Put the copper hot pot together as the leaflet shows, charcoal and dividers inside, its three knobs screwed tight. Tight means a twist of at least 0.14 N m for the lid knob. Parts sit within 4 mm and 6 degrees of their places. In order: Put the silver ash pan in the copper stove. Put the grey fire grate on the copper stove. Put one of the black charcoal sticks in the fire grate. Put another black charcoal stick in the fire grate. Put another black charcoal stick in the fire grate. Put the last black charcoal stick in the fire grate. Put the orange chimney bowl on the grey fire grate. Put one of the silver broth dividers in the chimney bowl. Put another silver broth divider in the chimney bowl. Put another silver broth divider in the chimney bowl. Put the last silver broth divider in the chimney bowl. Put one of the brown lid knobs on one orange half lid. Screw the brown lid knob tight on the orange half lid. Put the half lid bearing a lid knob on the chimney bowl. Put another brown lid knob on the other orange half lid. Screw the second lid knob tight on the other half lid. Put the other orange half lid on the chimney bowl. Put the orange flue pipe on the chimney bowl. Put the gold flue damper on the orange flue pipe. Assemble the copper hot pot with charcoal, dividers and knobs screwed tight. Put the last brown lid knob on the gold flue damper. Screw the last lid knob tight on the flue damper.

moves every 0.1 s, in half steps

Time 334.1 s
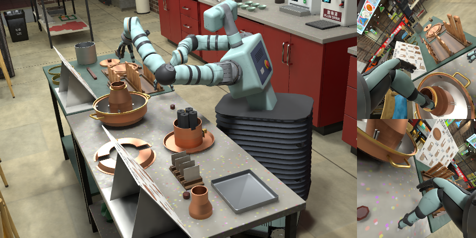C526 R465713782500600500405500532081t513489603i518589604m504590605e508672847 L427657747500600501564500423081t513511603i518411604m503410606e475655680

hold
hold
hold
hold
hold
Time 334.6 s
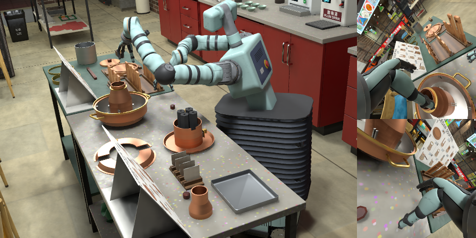C526 R465713782500600500405500532081t513489603i518589604m504590605e508672847 L426657748500600501564500423081t513511603i518411604m503410606e475655680

hold
hold
hold
hold
hold
